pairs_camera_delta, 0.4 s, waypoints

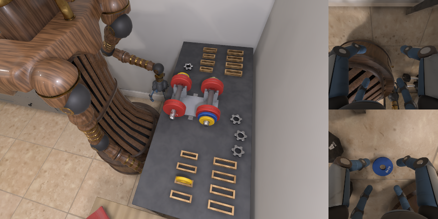R -45 587 1457, 9 54 84, -50 -70 51, 108, tips 0 -64 179, 63 0 178, 0 64 178, -64 0 179. L -26 -110 1532, 5 65 76, 87 -41 28, 136, tips 0 78 179, 77 0 179, 0 -78 179, -77 0 179. Base. Camera 1621, -9 -54 -84

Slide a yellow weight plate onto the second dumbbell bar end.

R: position x=+11 y=+37 z=+64 rotation rx=-0.2 ry=+0.3 rz=-0.1 grip=+1 thumb thumb_x=+0 thumb_y=-1 thumb_z=-1 index index_x=+1 index_y=-1 index_z=+1 middle middle_x=+0 middle_y=+0 middle_z=+0 ring ring_x=+0 ring_y=+0 ring_z=+0 | L: position x=+0 y=+0 z=+0 grip=-1 thumb thumb_x=+0 thumb_y=+0 thumb_z=+0 index index_x=+0 index_y=+0 index_z=+0 middle middle_x=+0 middle_y=+0 middle_z=+0 ring ring_x=+0 ring_y=+0 ring_z=+0 | base forward=+0 left=+0 turn_left=+0.0
